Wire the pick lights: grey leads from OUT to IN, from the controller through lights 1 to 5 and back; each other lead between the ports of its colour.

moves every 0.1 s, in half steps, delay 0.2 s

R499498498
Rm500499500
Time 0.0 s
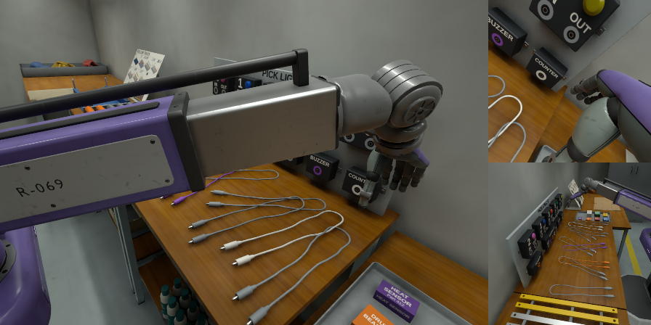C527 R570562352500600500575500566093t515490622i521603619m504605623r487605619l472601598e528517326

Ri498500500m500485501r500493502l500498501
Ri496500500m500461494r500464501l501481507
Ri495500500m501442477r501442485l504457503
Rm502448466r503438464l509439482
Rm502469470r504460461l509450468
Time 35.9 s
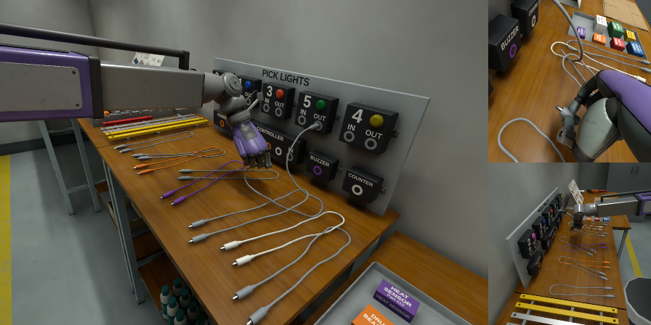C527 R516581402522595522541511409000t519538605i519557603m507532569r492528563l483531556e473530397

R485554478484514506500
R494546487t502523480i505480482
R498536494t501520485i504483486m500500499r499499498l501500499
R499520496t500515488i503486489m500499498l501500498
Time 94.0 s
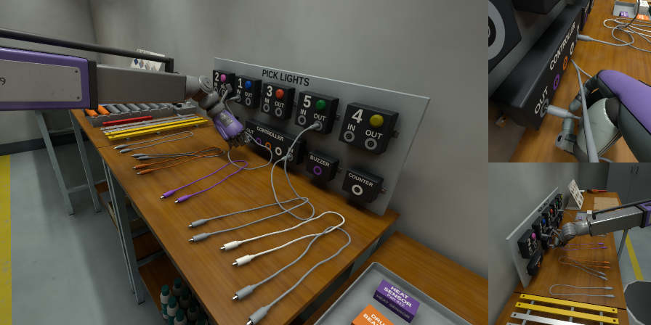C527 R504584456533583545560519422000t517534604i518562605m506536587r491532579l482532570e455535432

Ri501495499
Ri501495499
Rt501503497i501495497m500500499r500499499
Rt502514490i503485489m501498496r500499496l501500498
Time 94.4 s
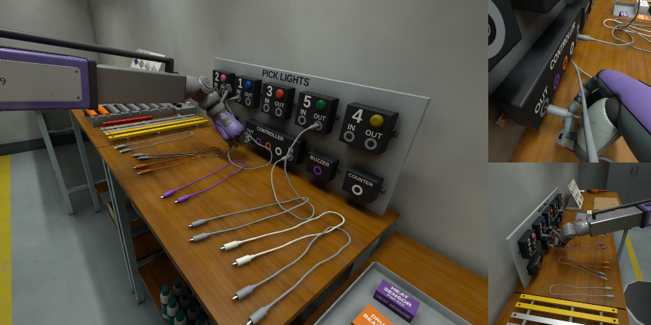C527 R504584456533583545560519422000t517537605i519558604m506536587r491532579l482532570e455535432

Rt504524481i505478480l501499496
Rt504527479i506477479m501498496r500499496l502499496
Ri506477478m500498496r500499496l502499496
Rt505528477m500498496r500499496l501500496
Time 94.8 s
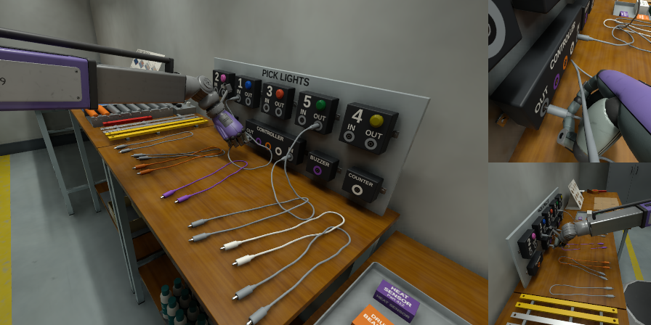C527 R504584456533583545560519422000t517537605i519555603m507535583r491531576l483531567e455535432

Rt505529475m500499496r500499496l501499496
Rt506529474i506478479m500499496r500499496l501499496
Rt506529473m500499496r500499496l501500496
Rm500499496r500499496l500500497
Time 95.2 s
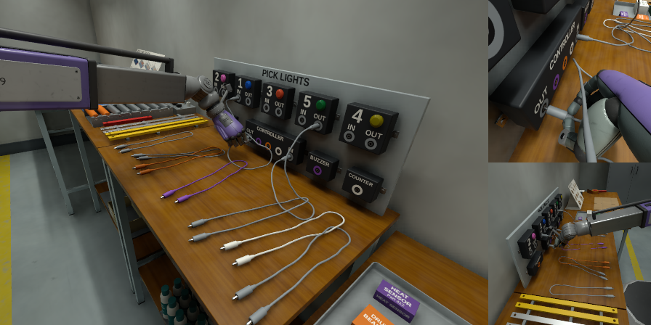C527 R504584456533583545560519422000t516537607i520554602m507533578r491529572l484530562e455535432

Rm500499496r500499496
Rm500499496r500500496l500500498
Rr500500496
Rm500500497r500500496l500501499
R504498502
R508498504
R513498508
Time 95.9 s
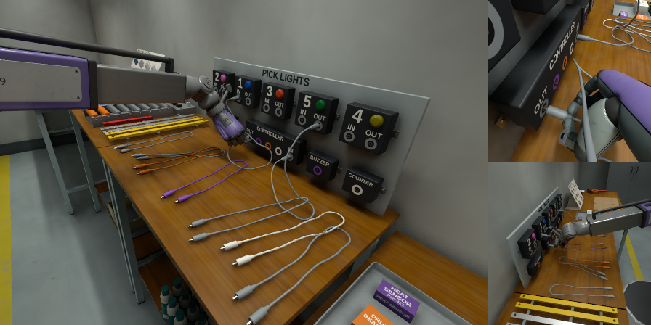C527 R504584456533583545560519422000t516537607i520554603m507532572r492528565l483531556e455535432

R517498510
R518500512
R515500512
R512498511t508527476m500501499r500501498
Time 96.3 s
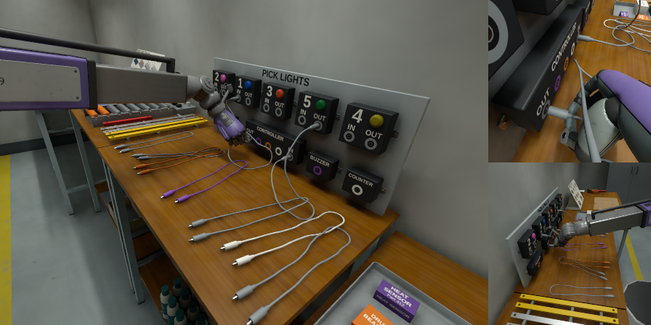C527 R506584456533583545560519422000t514539605i520554603m507532571r492528565l483531556e457535433

hold
hold
R512500511
hold
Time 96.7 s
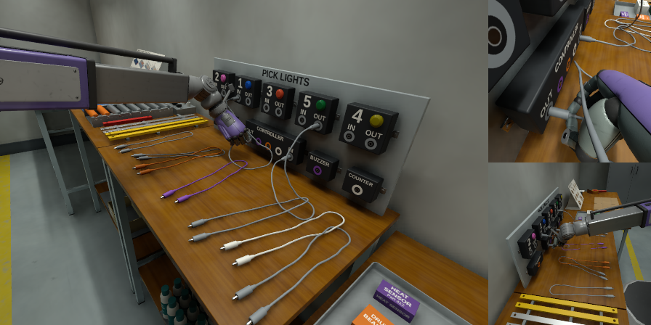C527 R506583457533583545559519422000t514539604i520554602m507533570r492529564l483531556e457535433

hold
R505498504
R501498497
R498498497
R497498495
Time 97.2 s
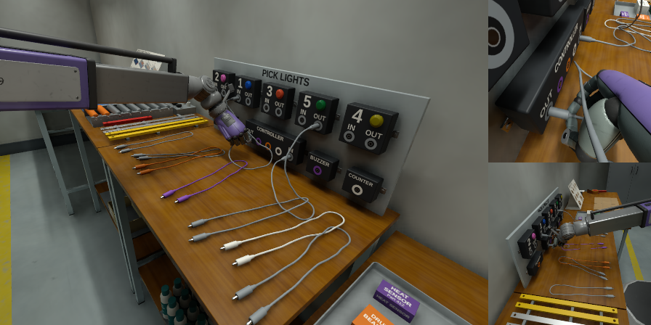C527 R506584456533583545559519422000t514539604i520554602m507533570r492529564l483531556e457535433

hold
hold
hold
R499496503
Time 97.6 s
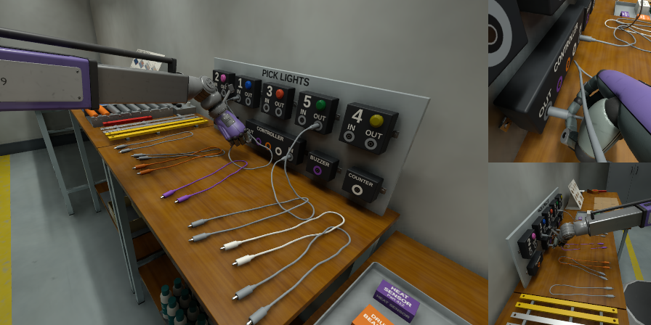C527 R506584456533583545560519422000t515539604i520554602m507533570r492529564l483531556e456535432

R502494506
R504494509
R506496513
hold
hold
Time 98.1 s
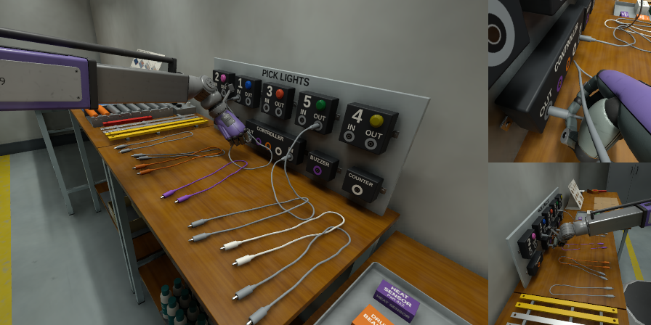C527 R506584457533583545559519422000t514539604i520554602m507533570r492529564l483531556e457535433

hold
R506498506
R503498501t508526478r500500499
Rt506520485i504484487m500500503r500500502l500500502
R503498501t504506496i501498498m500501510r500500503l500500508
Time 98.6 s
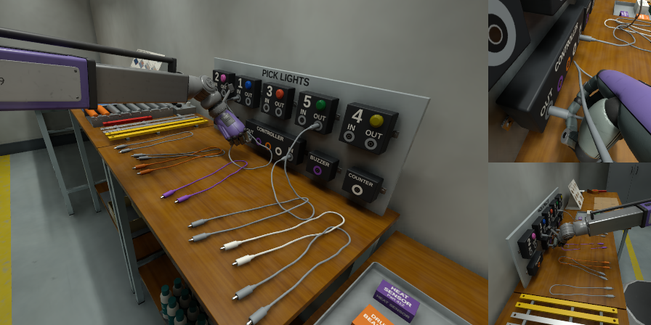C527 R506584457533583545559519422000t514539604i520554602m507533570r492529564l483531556e456535433

Rt502493499i498510502m499501513r499501508l500500509
Rt503490501i498512503m499503512l499501511
Rt503490502i498512504m499503508
Rt502494501r500501503l500501506
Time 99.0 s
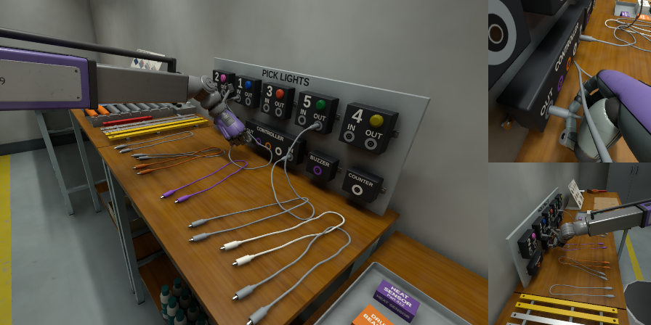C527 R506583457533583545560519422000t516534604i519561604m506534582r492530572l482531564e456535433

Rt501499499i500501500m500502503r500501503
Rr500501503l501501502
Rt499501499i500498499m500501502r500501502l501501502
R498498497t499501500m500501502
R488492486r500500501
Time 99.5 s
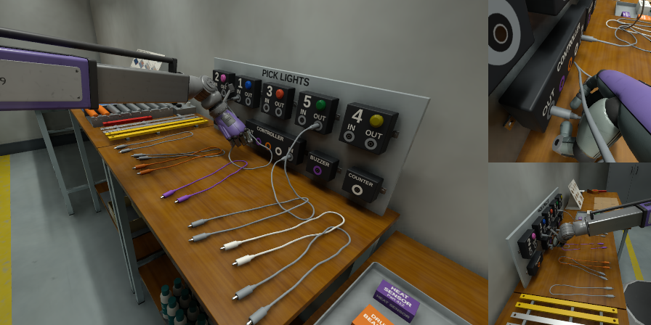C527 R506584457533583545560519422007t518529604i518566605m506536586r491531577l482532570e457535433

R473482475
R455468458
R440456444
R426442429500498500500m500499499
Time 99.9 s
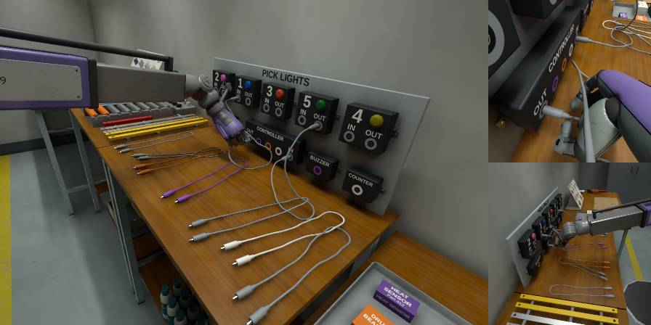C527 R502581453533583545560519422007t517530604i518566605m506537588r492532578l482532571e452532429

R419436422498492501500
R433446422494474506500
R455464426491454511500
R479482430487442513500
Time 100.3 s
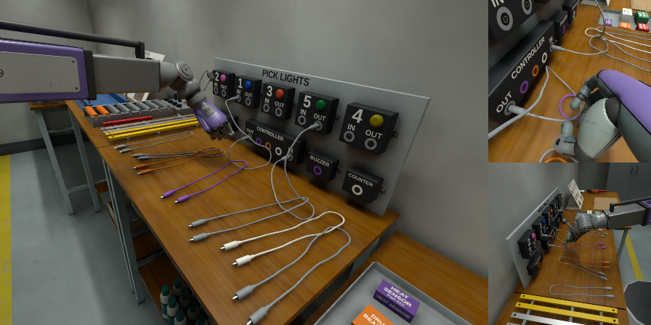C527 R487570440529584546565519426006t517530604i518566605m506536587r492532578l482532571e439523413

R489490430486438512500
R499496431483438511500
R504500430484438508500
R507504435483436507500
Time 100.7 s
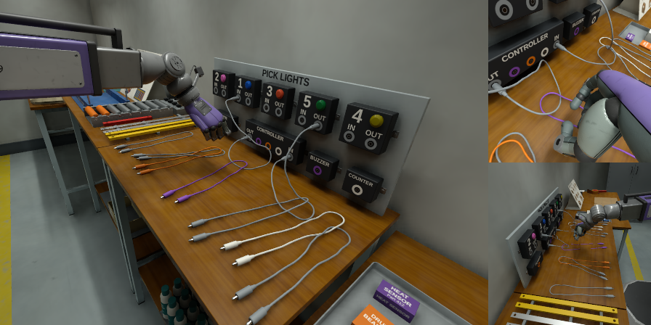C527 R483568426503589545587519455006t517530604i518566605m506536587r492532578l482532571e440518393

R508506437485436503500
R510508440485436503500
R512510439486436500500
R514510442486434500500
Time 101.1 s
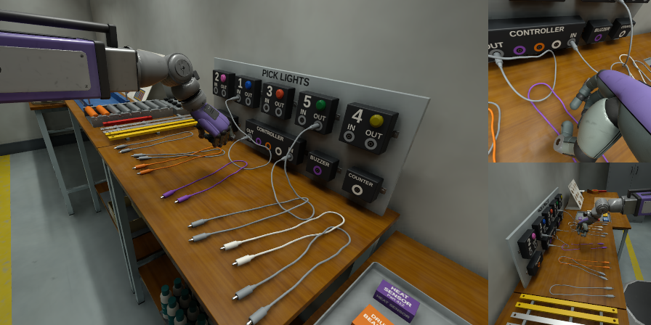C527 R484570414484593532598519493006t517530604i518565605m506536587r492532578l482532571e447517379

R512512443486434497500
R511514444485436496500
R511514444485436496500
R511516444486436493500
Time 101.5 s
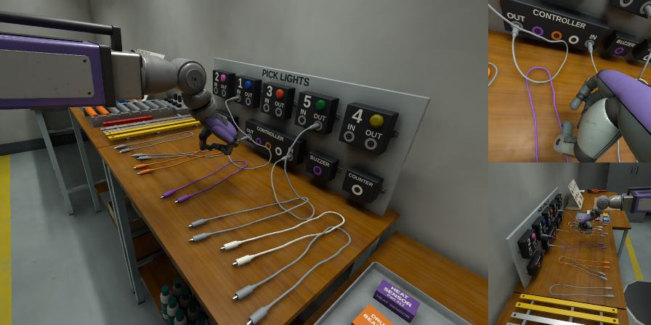C527 R486572403475596514593519533006t517530604i518565605m506536587r492532578l482532571e454518368

R511516444486434490500
R508518444488434489500
R508520444488436489500
R505520443489436488500
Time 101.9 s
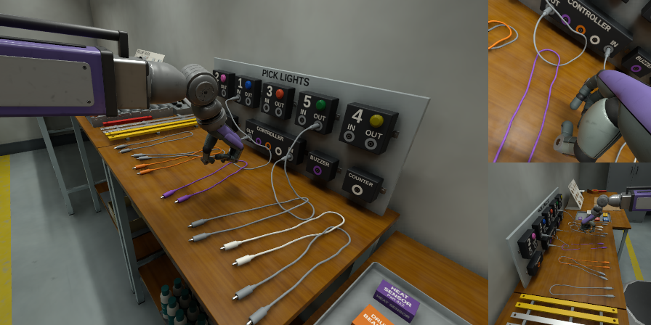C527 R489576391479598495572519567006t517530604i518565605m506536587r492532578l482532571e460520359

R505520443491436487500
R502520443493436486500
R501520444494436487500
R498520443496436491500
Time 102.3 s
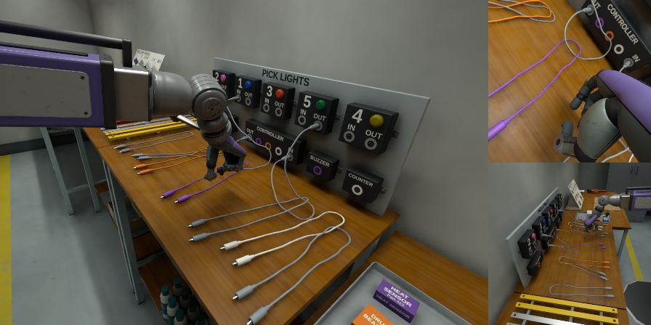C527 R490580380493598483540519590006t517530604i518565605m506536587r492532578l482532571e464523351

R496518445497434492500
R495516446499434496500
R493512450500434500500
R487504456499436510500
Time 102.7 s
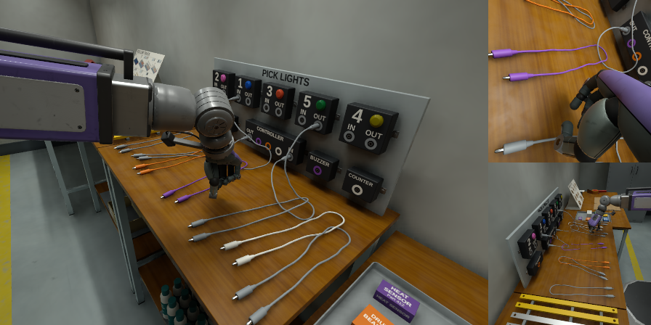C527 R490584370507598481499519598006t517530604i518565605m506536587r492532578l482532571e467526343

R483496463496438519500
R480490467490442528500
R481488472486446529500
R482488473483452526500
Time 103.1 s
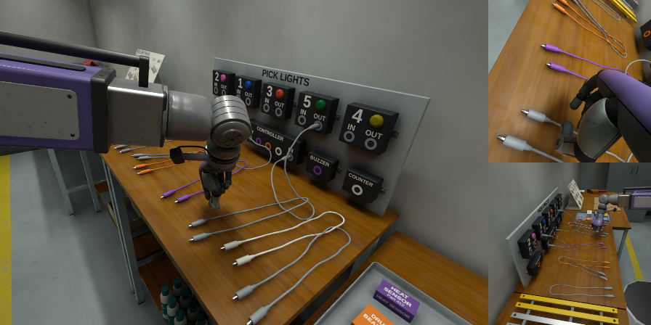C527 R487584362504598482458518589006t517530604i518565605m506536587r492532578l482532571e476526340

R485492471486458522500
R493498464490472514500
R496504459494484506500
R499504469
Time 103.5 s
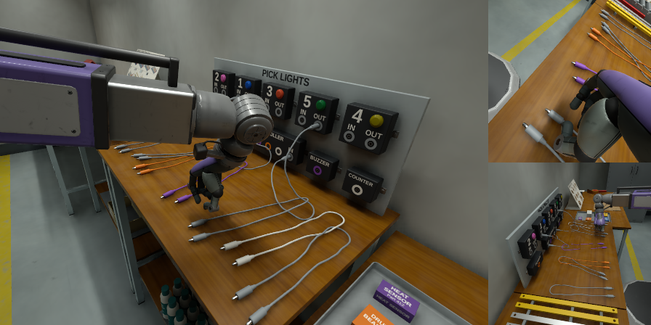C527 R484583356497597474433517572006t517530604i518565605m506536587r492532578l482532571e483527343

hold
hold
hold
hold
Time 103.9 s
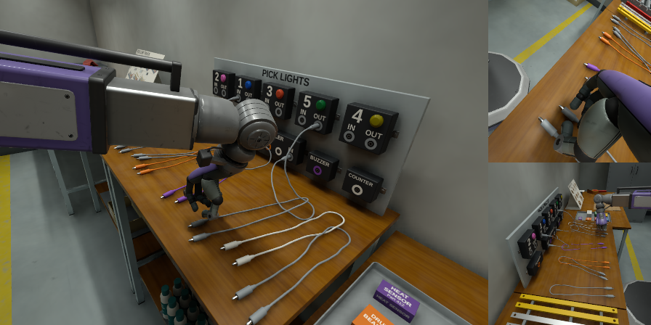C527 R484583352497596473431517570006t517530604i518565605m506536587r492532578l482532571e484527341

hold
hold
R500500500
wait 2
R500498500
hold
B500501500
B504508500
B509521500
B516536501
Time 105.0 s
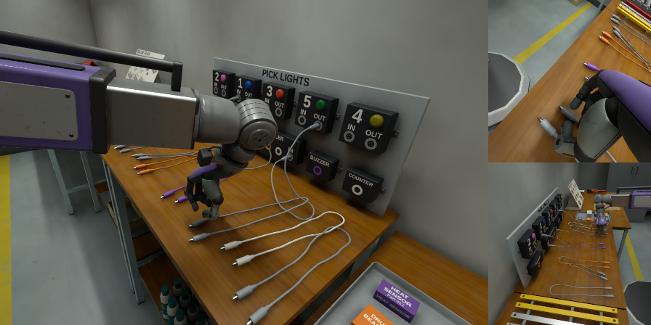C527 R484583353497596473431517570006t517530604i518565605m506536587r492532578l482532571e483527342

B520547501
B522551501
B521549501
B517540501
